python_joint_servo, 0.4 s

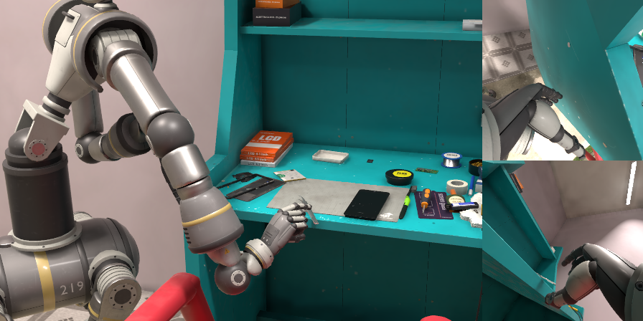R joints 35 75 -74 55 84 103 29, 479 -607 759, 96 18 -19, 20 -6 98, 37, tips 13 5 105, 13 73 105, 5 37 63, -9 34 55, -18 33 49. L joints 33 -1 -68 119 0 -85 132, 356 -233 726, -15 -90 -41, -48 -30 83, 81, tips 13 10 103, 18 -89 104, 3 -89 105, -11 -90 102, -24 -88 86. Torso joints 113. Camera -230 -1834 1407, 39 86 -34, 90 -43 -3
right.servo_j([0.614, 1.305, -1.295, 0.953, 1.466, 1.806, 0.508])
right.gripper.move(0.037)
right.move_thumb(0.013, 0.005, 0.105)
right.move_index(0.013, 0.073, 0.105)
right.move_middle(0.005, 0.037, 0.063)
right.move_ring(-0.009, 0.034, 0.055)
right.move_little(-0.018, 0.033, 0.049)
left.servo_j([0.569, -0.018, -1.195, 2.081, 0.005, -1.483, 2.304])
left.gripper.move(0.081)
left.move_thumb(0.013, 0.010, 0.103)
left.move_index(0.018, -0.089, 0.104)
left.move_middle(0.003, -0.089, 0.105)
left.move_ring(-0.011, -0.090, 0.102)
left.move_little(-0.024, -0.088, 0.086)
torso.move(0.113)

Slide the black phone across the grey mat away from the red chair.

right.servo_j([0.631, 1.296, -1.287, 0.958, 1.457, 1.780, 0.493])
right.gripper.move(0.029)
right.move_thumb(0.013, 0.011, 0.105)
right.move_index(0.013, 0.067, 0.105)
right.move_middle(0.005, 0.037, 0.062)
right.move_ring(-0.009, 0.034, 0.054)
